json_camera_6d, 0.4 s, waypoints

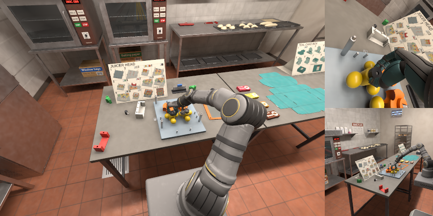R 63 33 818, 0 69 73, -83 -40 38, 24, tips 12 19 104, 18 56 105, 3 56 105. Base. Head -12 47. Camera 713, 0 -68 -73
{"arm": {"position": [0.063, 0.033, 0.818], "rotation": [-0.558, 0.606, -0.567, -0.830, -0.404, 0.385], "gripper": 0.024, "thumb": [0.012, 0.019, 0.104], "index": [0.018, 0.056, 0.105], "middle": [0.003, 0.056, 0.105]}, "base": [0.000, 0.000, 0.000], "head": [-0.202, 0.819]}

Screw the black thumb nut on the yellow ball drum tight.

{"arm": {"position": [0.064, 0.034, 0.818], "rotation": [-0.967, 0.188, -0.170, -0.253, -0.706, 0.662], "gripper": 0.009, "thumb": [0.014, 0.032, 0.101], "index": [0.017, 0.048, 0.103], "middle": [0.003, 0.052, 0.104]}, "base": [0.000, 0.000, 0.000], "head": [-0.202, 0.819]}
